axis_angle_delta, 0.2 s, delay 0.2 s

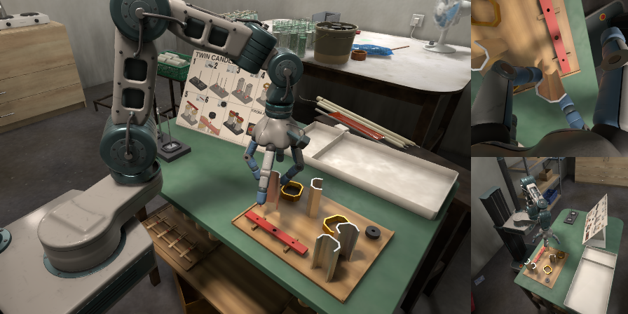R 428 -221 138, -10 -3 -99, -28 96 0, 40, tips 0 -29 157, 101 0 154, 0 31 157, -101 0 154. Base. Camera -123 -501 602, 68 48 -55, 58 -82 0

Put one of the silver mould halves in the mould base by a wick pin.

position: 0.3 0.7 0.5; rotation: 0.11 0.66 -0.74 0.1; gripper: 2.6; thumb: 0.0 1.4 -0.6; index: -0.3 0.0 0.1; middle: 0.0 -2.4 -1.1; ring: 0.3 0.0 0.2
base: 0.0 0.0 0.0
